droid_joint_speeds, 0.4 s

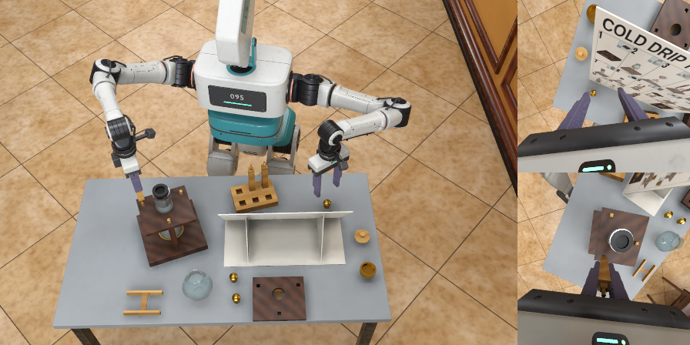R joints 127 34 -114 74 -61 96 -89, 524 -242 293, 1 0 -100, 83 56 1, 19. L joints 110 76 -87 120 -78 106 91, 361 351 218, 4 4 -100, 70 -71 0, 67. Torso joints 249. Base. Camera 1436 384 1655, -60 -15 -79, -21 98 -2

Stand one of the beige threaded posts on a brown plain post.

[-0.03, 0.02, -0.01, 0.05, -0.02, -0.05, 0.02, 1.00, 0.00, 0.00, 0.00, 0.00, 0.00, 0.00, 0.00, 0.47, 0.000, 0.000, 0.000, 0.000]
